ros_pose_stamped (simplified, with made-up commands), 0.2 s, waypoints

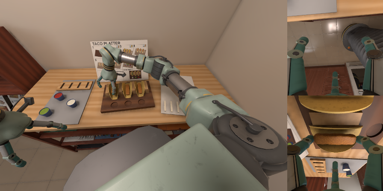R 619 -53 81, 9 24 -97, -64 76 13, 108, tips 0 -67 147, 56 33 147, -46 27 147. L 381 261 168, 0 0 -100, 0 -100 0, 142, tips 0 82 147, 71 -41 147, -71 -41 147. Base. Head -29 50. Camera 94 -35 554, 56 -31 -77, -48 -88 0
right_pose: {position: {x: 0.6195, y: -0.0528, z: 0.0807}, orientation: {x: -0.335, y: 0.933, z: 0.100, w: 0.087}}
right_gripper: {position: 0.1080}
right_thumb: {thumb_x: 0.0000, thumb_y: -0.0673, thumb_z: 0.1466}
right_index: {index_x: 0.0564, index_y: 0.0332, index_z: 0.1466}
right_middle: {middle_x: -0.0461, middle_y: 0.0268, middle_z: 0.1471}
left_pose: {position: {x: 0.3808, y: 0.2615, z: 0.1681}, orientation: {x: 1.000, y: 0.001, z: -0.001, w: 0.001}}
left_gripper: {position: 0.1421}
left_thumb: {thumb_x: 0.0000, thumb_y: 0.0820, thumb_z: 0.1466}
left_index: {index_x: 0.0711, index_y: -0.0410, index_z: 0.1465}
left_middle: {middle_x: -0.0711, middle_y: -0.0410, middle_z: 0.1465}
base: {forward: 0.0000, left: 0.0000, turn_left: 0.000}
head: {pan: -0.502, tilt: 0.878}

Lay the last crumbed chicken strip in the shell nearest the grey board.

right_pose: {position: {x: 0.6162, y: -0.0538, z: 0.0554}, orientation: {x: -0.348, y: 0.928, z: 0.101, w: 0.084}}
right_gripper: {position: 0.0940}
right_thumb: {thumb_x: 0.0000, thumb_y: -0.0637, thumb_z: 0.1469}
right_index: {index_x: 0.0539, index_y: 0.0296, index_z: 0.1475}
right_middle: {middle_x: -0.0477, middle_y: 0.0275, middle_z: 0.1470}
left_pose: {position: {x: 0.3810, y: 0.2617, z: 0.1680}, orientation: {x: 1.000, y: 0.001, z: 0.000, w: 0.000}}
base: {forward: 0.0006, left: 0.0000, turn_left: -0.001}
